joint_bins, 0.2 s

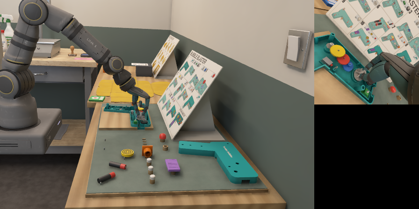R joints 17 14 22 119 -32 12 31, 511 40 54, 1 0 -100, 100 3 1, 1, tips 13 30 104, 13 49 105, 5 37 54. Torso joints 474. Base. Camera 451 -1063 442, 11 95 -30, 99 -9 5

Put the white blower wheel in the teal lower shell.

121 130 121 129 121 124 135 0 128 127 129 128 130 129 128 128 128 128 128 128 128
